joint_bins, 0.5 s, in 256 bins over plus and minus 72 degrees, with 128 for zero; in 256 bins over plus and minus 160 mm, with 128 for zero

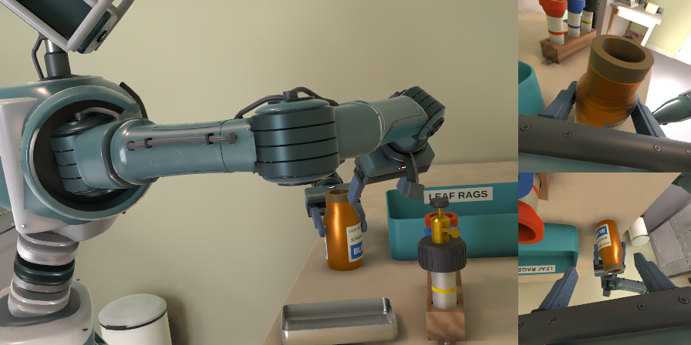R joints 96 54 -99 91 -48 60 -64, 508 -161 1004, 4 70 -71, -100 4 -2, 83. L joints 67 26 -83 63 -34 64 -93, 507 -8 900, -24 -91 -35, -97 25 1, 72. Torso joints 379. Base. Camera 15 -1061 1280, 29 93 -21, 94 -32 -11

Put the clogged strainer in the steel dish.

105 123 141 131 153 103 110 193 129 129 128 129 128 128 129 145 124 128 128 128
